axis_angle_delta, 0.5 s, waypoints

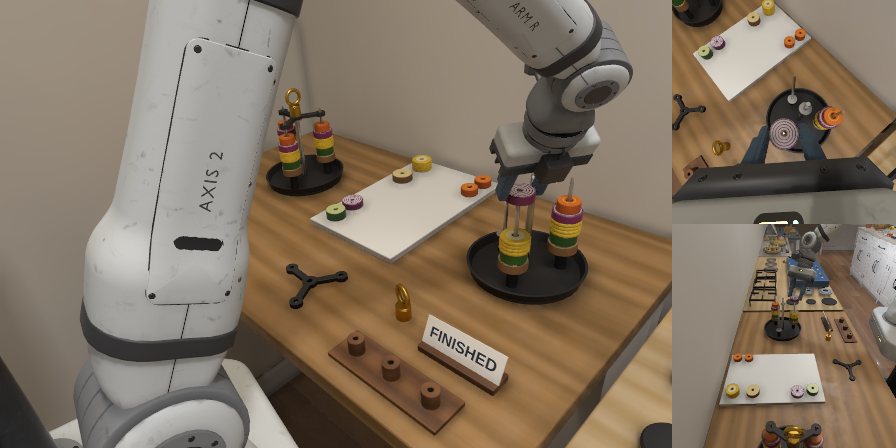R 582 102 1040, 21 45 -87, 91 -41 0, 41. Base. Camera 72 -319 1393, 39 76 -52, 85 -52 -11

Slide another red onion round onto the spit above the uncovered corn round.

position: 0.0 0.0 -5.6; gripper: 3.8
base: 0.0 0.0 0.0
